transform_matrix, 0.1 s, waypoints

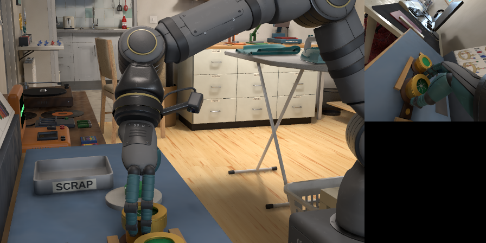R 489 80 64, 0 0 -100, 29 96 0, 61, tips 13 3 104, 18 76 105, 3 76 106. Camera 585 605 306, -26 -94 -23, -96 26 1
matrix: -0.958 0.288 -0.001 0.489 0.288 0.958 -0.003 0.080 0.000 -0.004 -1.000 0.064; gripper: 0.061; thumb: 0.013 0.003 0.104; index: 0.018 0.076 0.105; middle: 0.003 0.076 0.106

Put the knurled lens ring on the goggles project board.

matrix: -0.191 0.982 -0.009 0.490 0.981 0.191 0.021 0.080 0.023 -0.005 -1.000 0.062
